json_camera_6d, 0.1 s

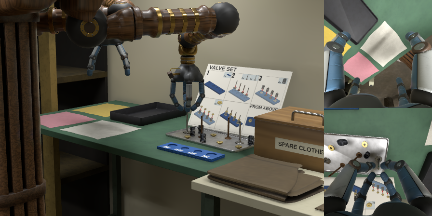R 104 -5 2157, -1 98 19, -6 -19 98, 28, tips 0 -24 179, 23 0 179, 0 23 179, -23 0 179. L -228 -165 2249, 0 98 20, 75 13 -65, 195, tips 0 110 179, 110 0 179, 0 -110 179, -110 0 179. Base. Camera 1377, 0 -98 -20
{"right": {"position": [0.104, -0.005, 2.157], "rotation": [-0.998, 0.006, -0.064, -0.064, -0.186, 0.981], "gripper": 0.028, "thumb": [0.000, -0.024, 0.179], "index": [0.023, 0.000, 0.179], "middle": [0.000, 0.023, 0.179], "ring": [-0.023, 0.000, 0.179]}, "left": {"position": [-0.228, -0.165, 2.249], "rotation": [0.660, -0.147, 0.737, 0.752, 0.130, -0.647], "gripper": 0.195, "thumb": [0.000, 0.110, 0.179], "index": [0.110, 0.000, 0.179], "middle": [0.000, -0.110, 0.179], "ring": [-0.110, 0.000, 0.179]}, "base": [0.000, 0.000, 0.000]}

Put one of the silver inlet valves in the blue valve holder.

{"right": {"position": [0.104, -0.004, 2.160], "rotation": [-0.998, 0.009, -0.063, -0.064, -0.192, 0.979], "gripper": 0.028, "thumb": [0.000, -0.024, 0.179], "index": [0.024, 0.000, 0.179], "middle": [0.000, 0.024, 0.179], "ring": [-0.024, 0.000, 0.179]}, "left": {"position": [-0.228, -0.165, 2.248], "rotation": [0.660, -0.146, 0.737, 0.751, 0.130, -0.647], "gripper": 0.195, "thumb": [0.000, 0.110, 0.179], "index": [0.110, 0.000, 0.179], "middle": [0.000, -0.110, 0.179], "ring": [-0.110, 0.000, 0.179]}, "base": [0.000, 0.000, 0.000]}
